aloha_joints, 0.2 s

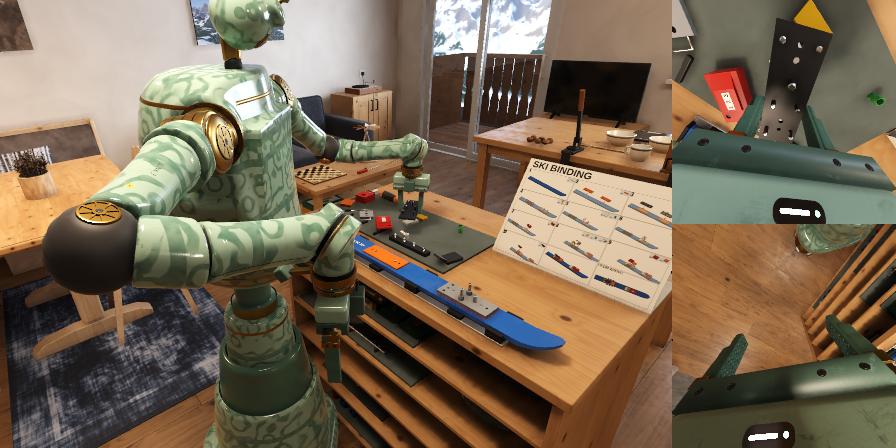R joints 11 88 -29 134 100 -90 73, 282 -371 175, 1 0 -100, -1 100 0, 110. L joints 26 44 -22 91 89 -121 -46, 438 388 87, 0 0 -100, 97 -24 0, 53. Torso joints 439. Base. Camera 357 -881 653, -12 89 -44, 99 12 -4
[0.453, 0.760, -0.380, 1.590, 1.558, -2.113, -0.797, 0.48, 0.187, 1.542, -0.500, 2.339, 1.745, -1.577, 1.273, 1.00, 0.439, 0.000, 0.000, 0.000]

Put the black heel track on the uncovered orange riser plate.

[0.457, 0.696, -0.440, 1.685, 1.559, -2.184, -0.395, 0.39, 0.186, 1.543, -0.500, 2.340, 1.745, -1.575, 1.272, 1.00, 0.439, 0.000, 0.000, 0.000]
